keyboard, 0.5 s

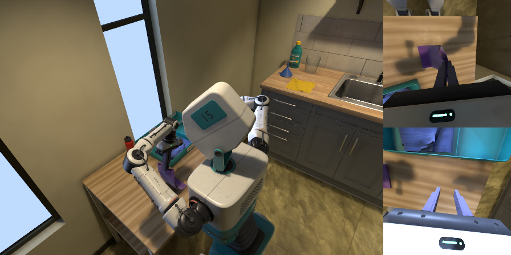R 37 990 1150, -4 100 -4, 66 6 75, 44. L -207 931 843, -21 94 -27, -59 -34 -74, 5. Base. Camera 1132, -4 62 79, 100 7 0

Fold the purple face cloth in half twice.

L> a17 f3 s19 k10 j9 x5
